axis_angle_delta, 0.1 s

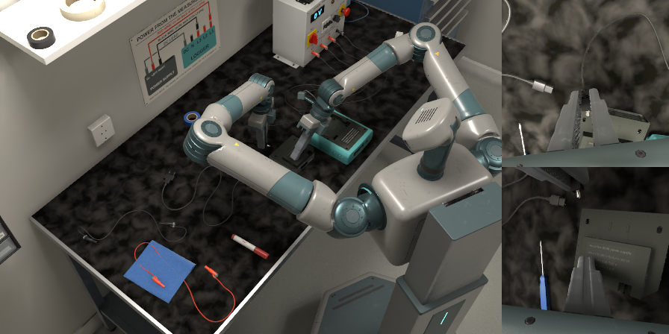R 470 176 61, -7 51 -85, 35 -79 -50, 0. L 565 255 72, -1 -1 -100, 71 -70 0, 14. Base. Camera -600 790 1501, 59 -25 -77, -42 -91 -3

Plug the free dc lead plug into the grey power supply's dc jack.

right position: 0.0 0.1 -0.9; rotation: -0.97 -0.24 -0.04 0.3
left position: 0.0 0.0 -1.7; rotation: 0.34 -0.56 0.76 0.7; gripper: 0.0
base: 0.0 0.0 0.0
